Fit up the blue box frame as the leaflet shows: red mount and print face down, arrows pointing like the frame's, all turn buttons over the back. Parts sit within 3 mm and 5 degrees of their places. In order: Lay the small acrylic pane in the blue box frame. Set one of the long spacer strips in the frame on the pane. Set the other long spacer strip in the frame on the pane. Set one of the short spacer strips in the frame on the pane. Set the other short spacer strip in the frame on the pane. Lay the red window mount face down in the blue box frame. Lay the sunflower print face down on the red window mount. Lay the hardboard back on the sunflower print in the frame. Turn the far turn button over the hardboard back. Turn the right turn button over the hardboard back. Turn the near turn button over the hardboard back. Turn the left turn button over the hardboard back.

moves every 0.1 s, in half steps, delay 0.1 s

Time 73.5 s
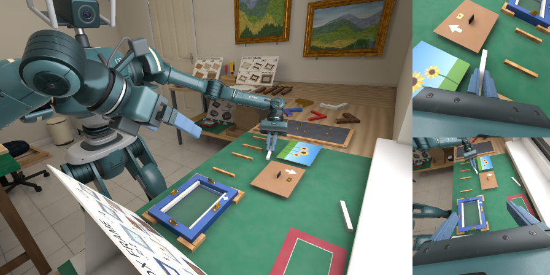C525 R482542351550566555578492438110e385534330 L558616455472569434408500539009e503560510

L456442442464472514500
L440442424454462516500
L426448416453460515500
L421456415456460512500e432540557
L416468415463460508500e435544539
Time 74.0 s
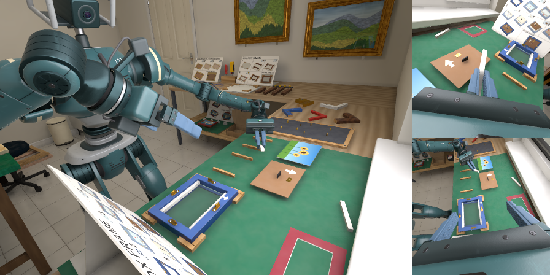C525 R482542351550566555578492438110e385534330 L542601436489538408401497510009e491566530

L413478417473462505500
L418488426482466501500
L426496435488472500500
L436500445493478500500
L449502458497482499500
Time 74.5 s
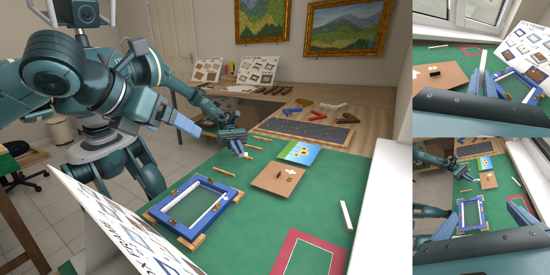C525 R481542351550567555578492438110e385534330 L520597415519519404402494480009e480574536

L455504464500484500500e557456478
L456510466504484502500e544478464
L447516459508480502500
L433518447514476503500
L422524437520474506500
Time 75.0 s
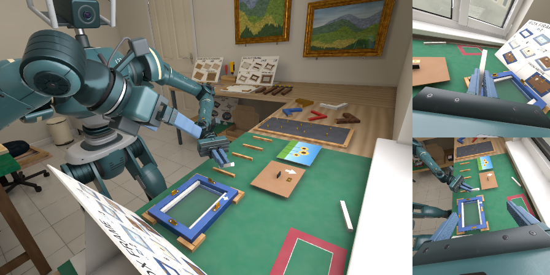C525 R482542351550567555578492438110e385534330 L506599404536522409408494462009e492567528

L414528431527470510500
L411530430533468515500
L410532428538468521500
L418530433542468526500
L425526442541468529500
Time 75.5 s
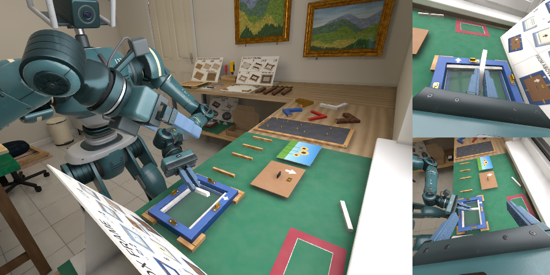C525 R482542351550567555578492438110e385534330 L485607386552548429421496439009e488584493

L437520454536472529500
L456514470525480522500
L476508484515488514500
hold
L497500499
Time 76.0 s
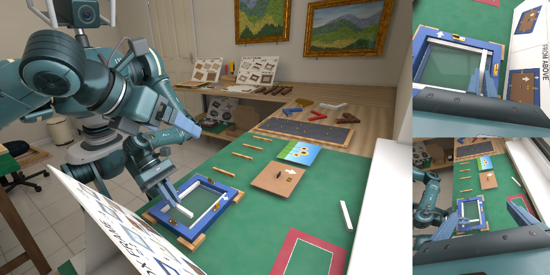C525 R482542351550567555578492438110e385534330 L470612375551576459437501422009e474587464

hold
hold
hold
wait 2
L500510496500498500500
L500520493501496502500
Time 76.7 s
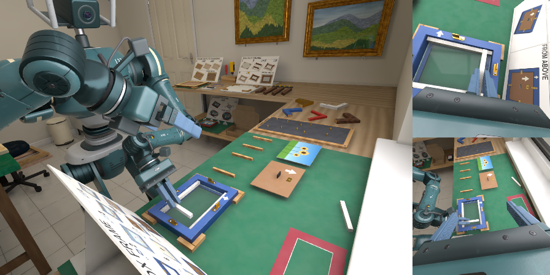C525 R482542351550566555578492438110e385534330 L470612375551576460437500422009e473587463

L499518494
L499514498500500500500
L500512500
L500510500
L503504498
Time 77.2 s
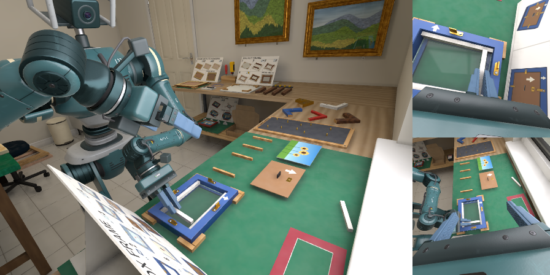C525 R482542351550567555578492438110e385534330 L469616374551577461438500421009e472588463

L505502497
L505500497499500498500
L502502499498500497500
L502504499493500492500
L500508500491500489500
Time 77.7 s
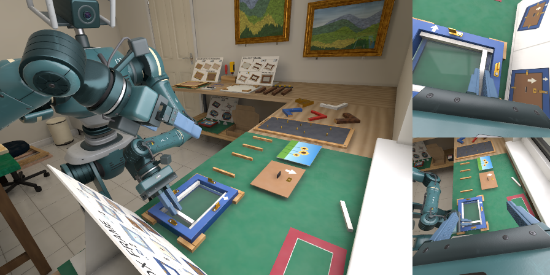C525 R481542351550566555578492438110e385534330 L470617374552575460438501421009e472588463

L500508500
L500508500498500497500
L498508501
L500506500500500500510
L500502500500500500508
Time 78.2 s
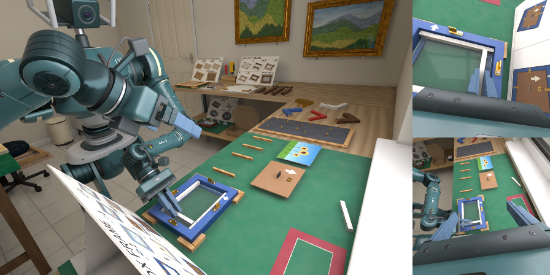C525 R482542351550566555578492438110e385534330 L470619374556571457438501421010e472589465

hold
hold
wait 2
L498492501
L500482500
L504480502
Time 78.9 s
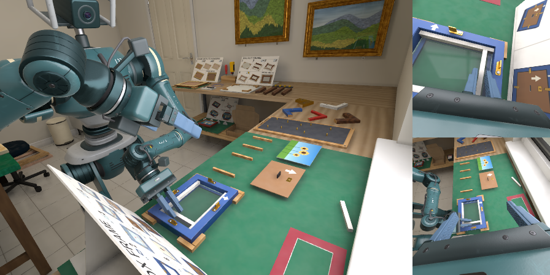C525 R482542351550566555578492438110e385534330 L470619374556571457438501421017e472589465

L509486504
L525494511
L535500516
L532508514
L519514508
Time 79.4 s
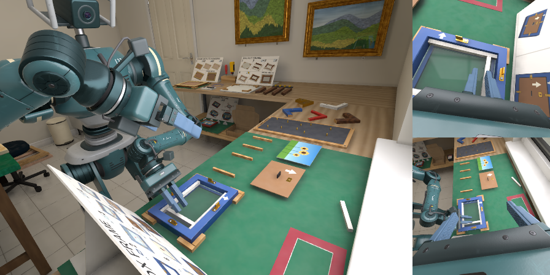C525 R481542351550566555578492438110e385534330 L474616376556571457438501421017e475588467

L507516503
L500516500
L493510492
L488504484
L487500482
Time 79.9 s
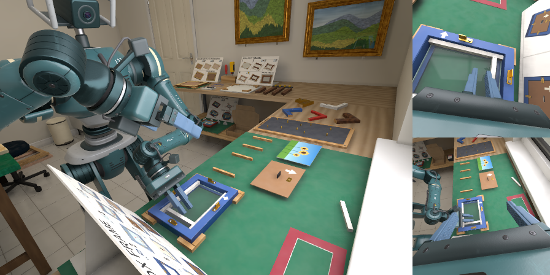C525 R482542351550567555578492438110e385534330 L476619377556571457438501421017e475588468

L488500484
L491498489
L494498494
L499500498
hold
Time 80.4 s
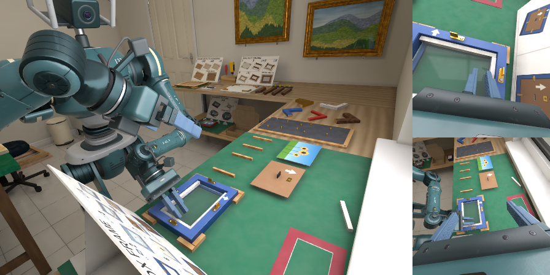C525 R482542351550567555578492438110e385534330 L474619373556571457439501421017e473588465

hold
L501500502
L505500504
hold
hold
hold
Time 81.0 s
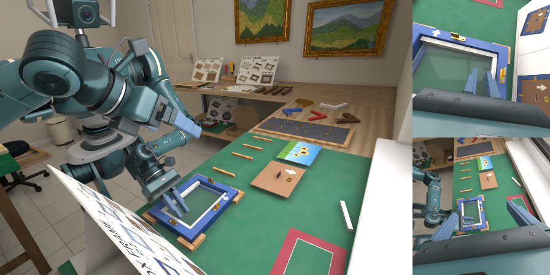C525 R482542351550566555578492438110e385534330 L474619374556571457438501421017e474588465

L501486502
L501470502500500500503
L509456504498504497500
L524452509495508491505
L557462524491512485500
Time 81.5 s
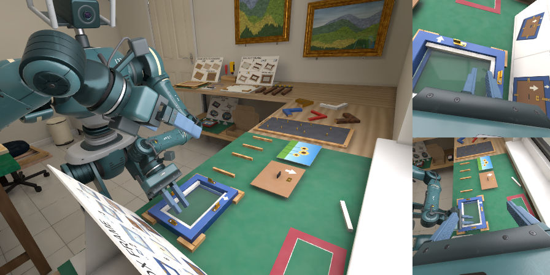C525 R481542351550566555578492438110e385534330 L475613374556570456437501422020e476587465

L587474536486516480504e558484584
L603480547486518480500e560478604
L608484552488514484503
L612488554490510487500
L611492557494508490504
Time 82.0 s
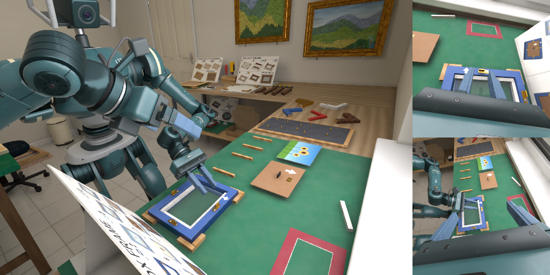C525 R482542351550566555578492438110e385534330 L498605384559555441428504431032e491581487

L611492557495506491500
L610496558494502494500
L613498560495500496500
L610498562499500498505
L608498563
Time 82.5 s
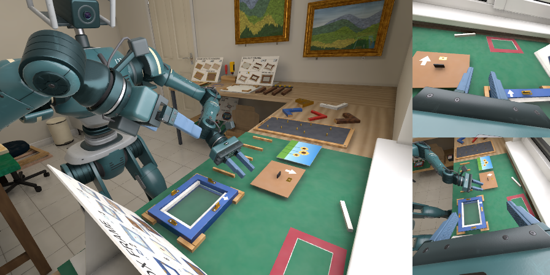C525 R482542351550566555578492438110e385534330 L530604401560547436425505434036e499569510

L609500568500496500503
L606502571501494502500
L602502572502494503504
L600502577503492505500
L598502581504490507503
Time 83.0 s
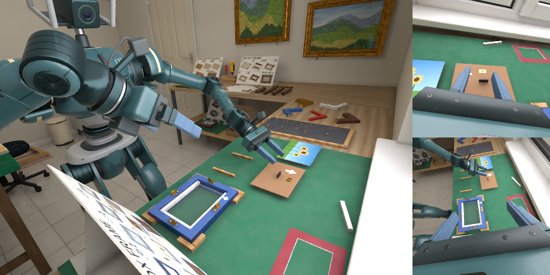C525 R482542351550566555578492438110e385534330 L556604417561548438427505432048e501557522

L595502588507486508500
L586500593509486511503
L580500601509482515500
L572500604509480515500
L555502600509478518500
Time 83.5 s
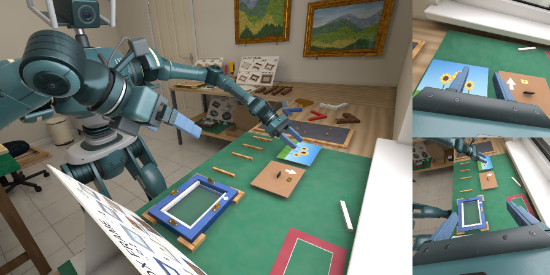C525 R482542351550566555578492438110e385534330 L582604442564557448435503424054e504544526

L540500590509478518500
L522500568507482515500
L511500545504488511500
L505500523504494507500
hold
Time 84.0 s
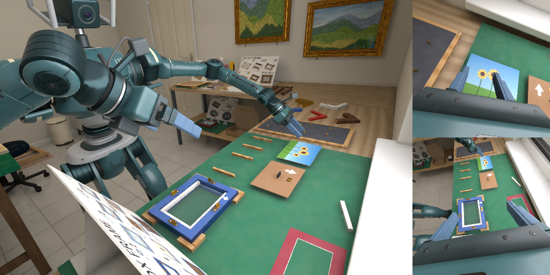C525 R482542351550566555578492438110e385534330 L594604466562570464450500413054e504539528

L500500500
hold
hold
B499503494
B497508484
B495514473
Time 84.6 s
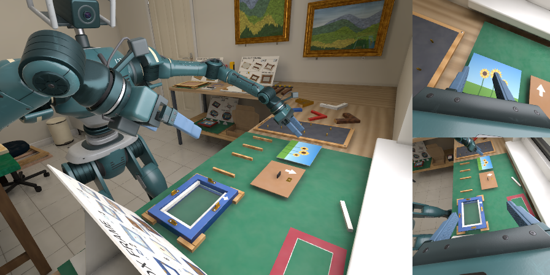C525 R481542351550566555578492438110e384534331 L594604467562571465451500413054e504539528

B494519464
B493524455
B492528446
B491531440
B490533435
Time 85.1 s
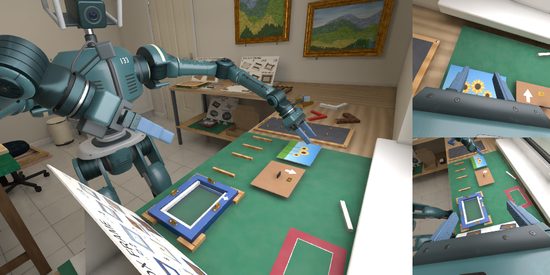C525 R469542349558566547568492427110e370534344 L598604445555571456438500422054e519539520

B490535431
B490536429
B490536429
B490534433
B490533436
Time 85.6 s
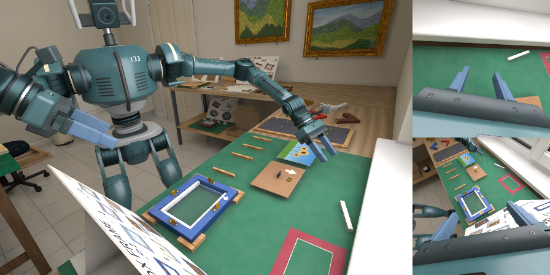C525 R447542351568566530546492412110e350534371 L597604410542571443419500441054e540539502

B491530441
B492527448
B493523456
B494517466
B496512476
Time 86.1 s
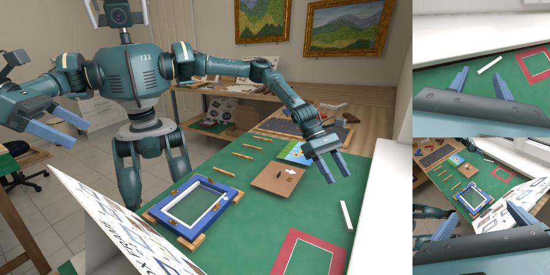C525 R430542356573566515526492404110e340534396 L589604381529571436409500459054e553539484

B498506487
hold
hold
hold
hold
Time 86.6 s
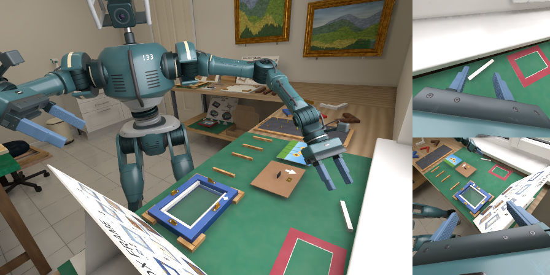C525 R426542357574566511522492403110e338534402 L586604375526571434407500464054e555539480

hold
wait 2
L505512497500498500500
L511526491500494500500
L516542488500492500500
L520550486500490500500
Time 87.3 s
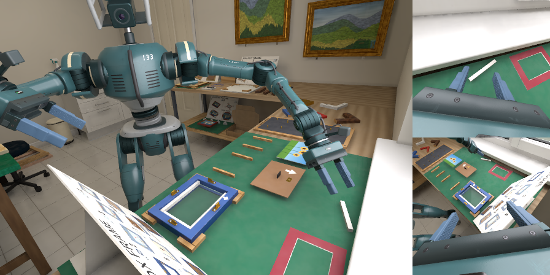C525 R426542357574567511522492403110e338534402 L588606375527571435408500462054e554540478

L516546488500490500500
L509538492500494500500
L505530497
L502524499
L500514500
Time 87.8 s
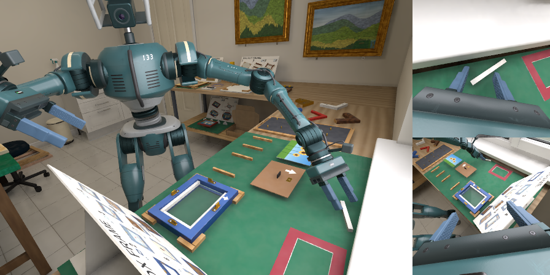C525 R426542357574567511522492403110e338534402 L591619372531571437410500456054e551546470

L500504500
hold
hold
L500500500
L500504500
L500506500
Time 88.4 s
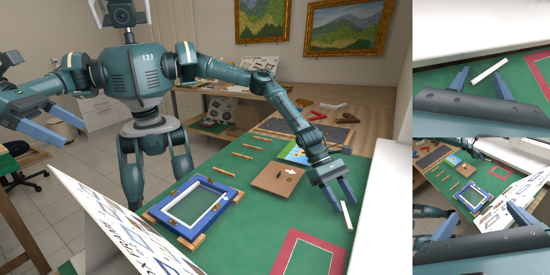C525 R426542357574566511522492403110e338534402 L591620372531571437410500456054e550547470

L500508500
L500508500
L500508500
L500500500
hold
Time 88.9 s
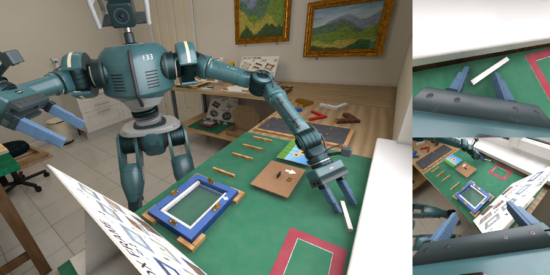C525 R426542357574566511522492403110e338534402 L591621372531571436410500456054e550548469

hold
hold
hold
hold
L484498496
L468496494500500500495
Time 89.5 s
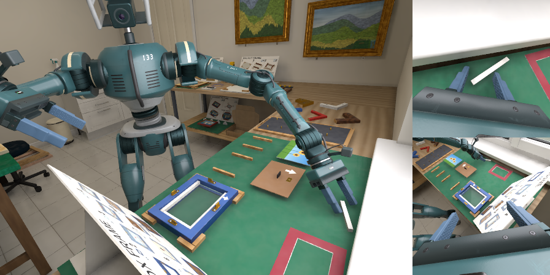C525 R426542357574566511522492403110e338534402 L591621372531571437410500456054e550548469

L466496497
L469500502500498500490
L469502502
L468500501500500500494
L468500498
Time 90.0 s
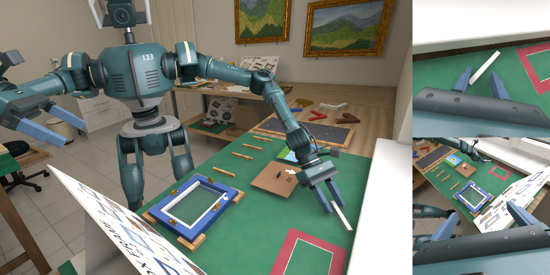C525 R426542357574566511522492403110e338534402 L583620372532571437411500455042e551548472

L470502497500500500495
L474502495
L477500493
L484500493
L491500496
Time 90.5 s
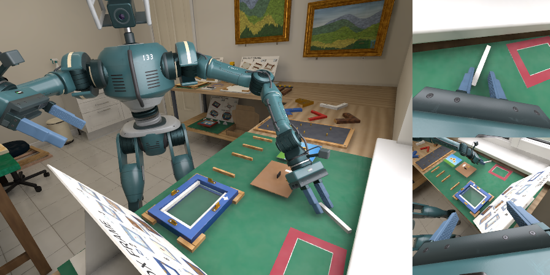C525 R426542357574566511522492403110e338534402 L575620371532571437410500455032e551548472

L496500498
hold
L500500500
hold
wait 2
L508500493500502500496
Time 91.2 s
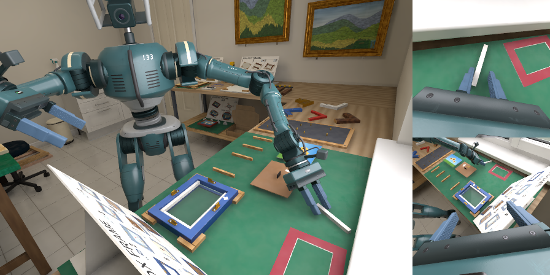C525 R426542357574566511522492403110e338534402 L574620370532571437410500456031e551549472

L515500486500504500494
L517500482
L516500484498504501500
L508500490
L502500496500500500500
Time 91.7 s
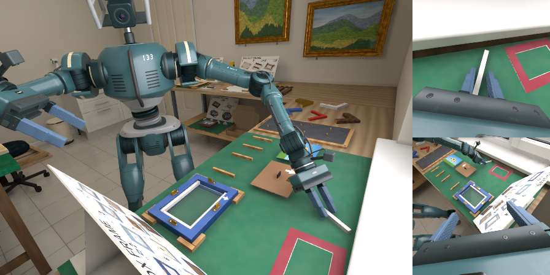C525 R426542357574567511522492403110e338534402 L577621367530571436409500458025e549549468

hold
L500500500500500500474
hold
hold
hold
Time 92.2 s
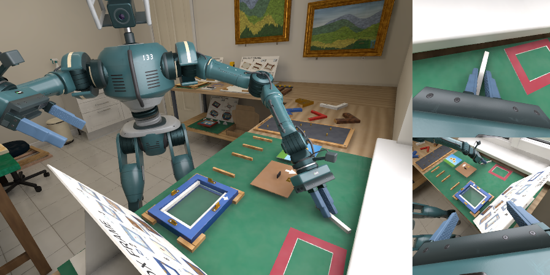C525 R426542357574566511522492403110e338534402 L577621366529571436409500458012e549549468

hold
hold
L491492508
L480484517
L476470522
L474456523
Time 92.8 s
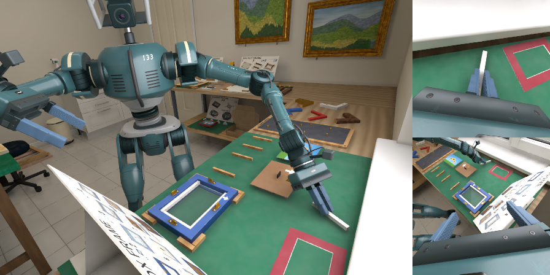C525 R426542357574566511522492403110e338534402 L576619367530571436409500458009e550548471

L471440522
L468434524
L473446521
L483464515
L492484507
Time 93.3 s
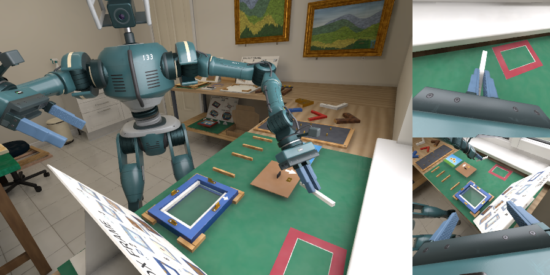C525 R426542357574566511522492403110e338534402 L568604374530570435409500458009e555541481

L498496501
hold
hold
hold
B501497506
B503492516
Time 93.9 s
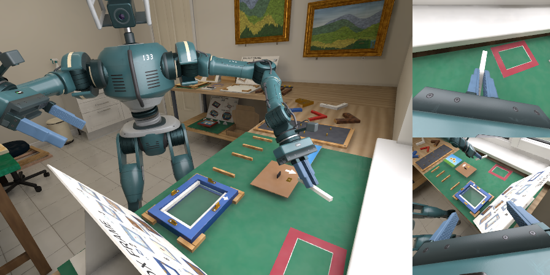C525 R426542357574566511522492403110e338534402 L567602375529571436409500458009e555540482

B505487527
B507482537
B510477546
B512473554
L499500498 B513470560
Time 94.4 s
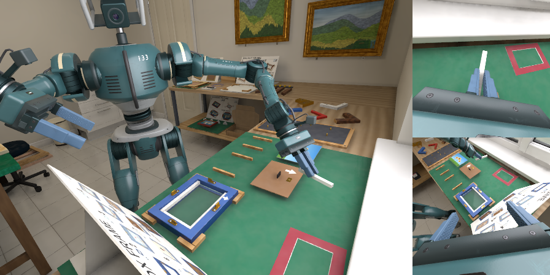C525 R435542354572567520533492406110e342534388 L573602388537570439415500448009e549540492

B514468565
B515466570
B515465571
B515466569
B514467567
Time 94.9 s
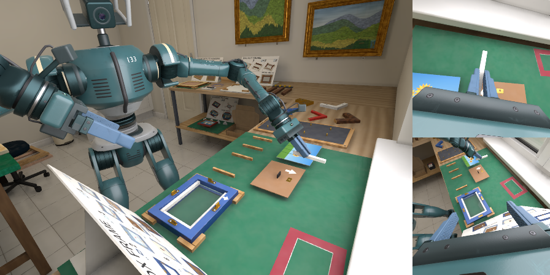C525 R458542349564567539558493419110e357534359 L580602420552570452432500426009e531540512

B514469565
B512472558
B511475551
B509479542
B506483533
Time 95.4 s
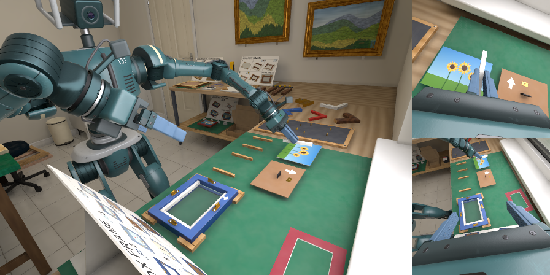C525 R477542350553567552574492434110e377534336 L580602446562570465450500413009e511540526

B504488524
B502494513
hold
hold
hold
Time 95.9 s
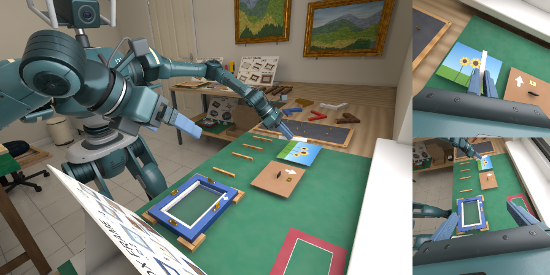C525 R482542351550567555578492438110e385534330 L579602454563571469456500410009e503540529

hold
hold
L500482500
L496466498
L481466488501504502500
L461480474501506502500
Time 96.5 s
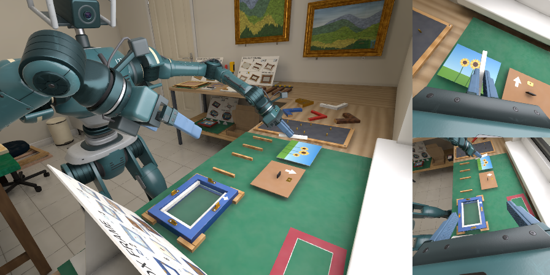C525 R482542351550566555578492438110e385534330 L579598453564571468456500410009e503539530

L433498454501510502500
L408512441502512503500
L398516435502510503500
L394516436502508503500
L392518437501508502500
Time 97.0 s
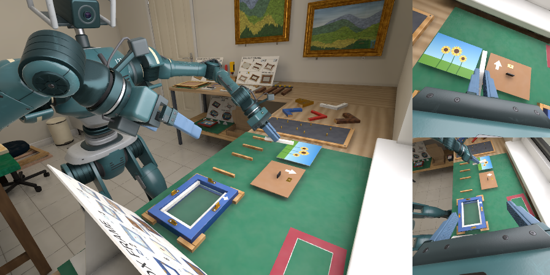C525 R481542351550566555578492438110e385534330 L559598441559572464448500414009e503540529

L391518440501508502500
L390518438502508503500
L393518438502506503500e514530442
L390520438501506502500e513534432
L393520438501506502500
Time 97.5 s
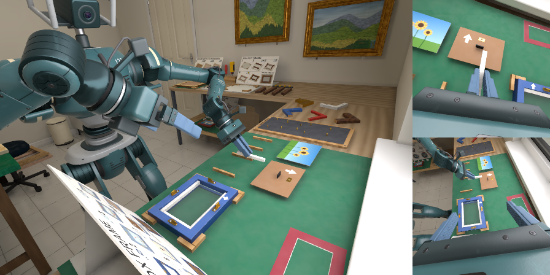C525 R482542351550567555578492438110e385534330 L529603423555574461442500418009e506548518

L393522438502506503500
L396524439
L408522444501504502500
L422522451501504502500
L443518464501504502500
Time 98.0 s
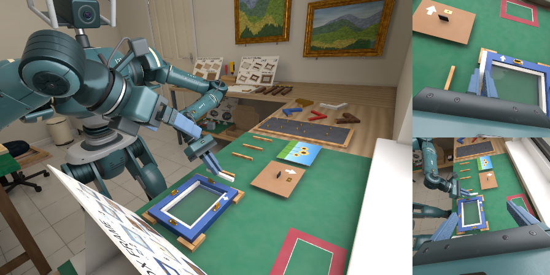C525 R482542351550567555578492438110e385534330 L500609407552576460439500421009e506560495

L462512476
L481506488
L495502496
hold
hold
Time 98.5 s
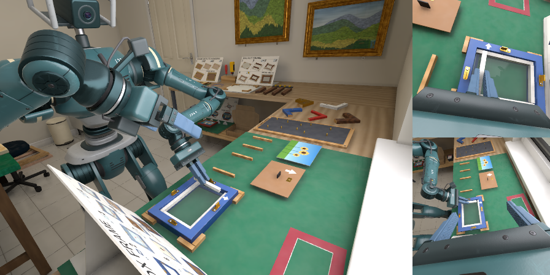C525 R482542351550567555578492438110e385534330 L491612401551576460438500422009e503564486

hold
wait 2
L500512500
L500522500501500502500
L500522500
L500516500
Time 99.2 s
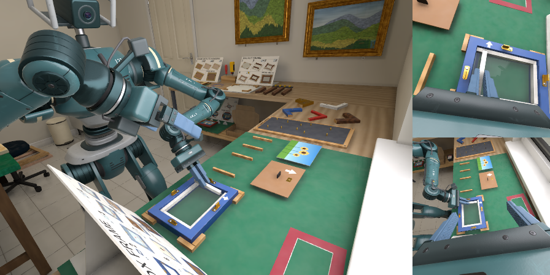C525 R482542351550567555578492438110e385534330 L491614401550577460438500422009e503565486

L500512500
L500508500
L503504498
L504502495
L504500495499500498500
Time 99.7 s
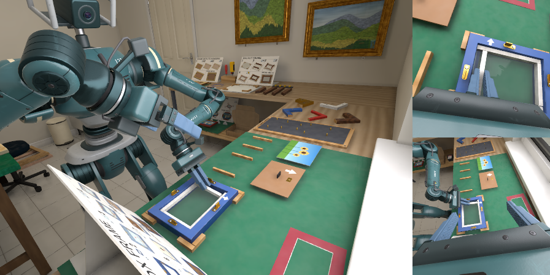C525 R482542351550566555578492438110e385534330 L492617400550577460438500422009e502566486

L502500499497500495500
L500504500493500492500
L500508500492500491500
L498510501493500492500
L498508501
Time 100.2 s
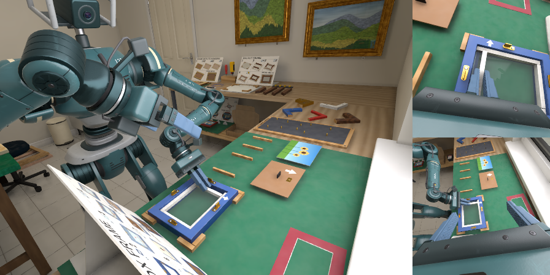C525 R482542351550566555578492438110e385534330 L492618400554572456438500422009e501567487

L500506500
L500506500500500500510
L498504501500500500508
hold
hold
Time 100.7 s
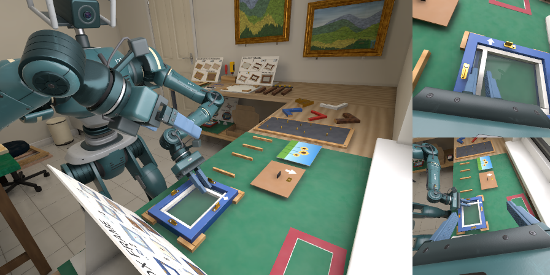C525 R482542351550566555578492438110e385534330 L492620400555571456438499422017e501568487

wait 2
L500490500
L500480500
L500480496
L498486489
L494490475
